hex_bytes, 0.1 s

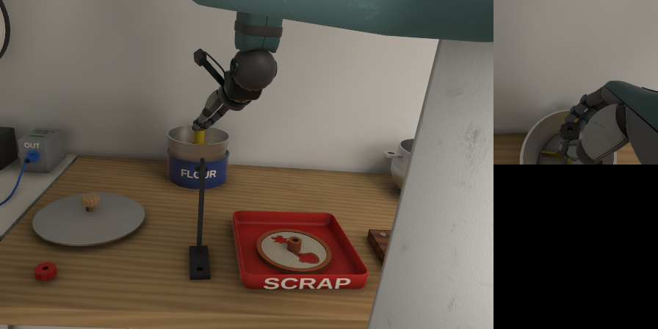R -77 254 863, -60 77 21, 33 0 95, 22, tips 15 28 124, 25 65 126, 6 65 124. Camera 384, 3 37 93, 100 -9 0

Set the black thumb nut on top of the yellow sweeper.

8068007FD8137D67F8ECC7FE7C881280382280D806817804
